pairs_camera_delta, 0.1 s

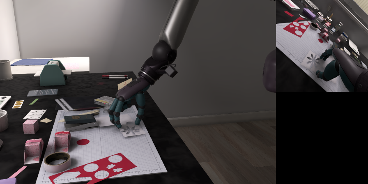R -27 91 799, -4 97 25, -93 6 -36, 47, tips 15 21 124, 23 82 125, 6 84 125, -10 43 56, -22 42 51. Camera 344, 0 -95 -30

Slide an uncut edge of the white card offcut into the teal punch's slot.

position x=-4 y=+1 z=-2 rotation rx=+0.5 ry=+0.2 rz=-0.6 grip=-15 thumb thumb_x=+1 thumb_y=+8 thumb_z=-1 index index_x=-1 index_y=-6 index_z=+0 middle middle_x=+0 middle_y=-2 middle_z=+0 ring ring_x=+0 ring_y=+0 ring_z=+0 little little_x=+0 little_y=+0 little_z=+0
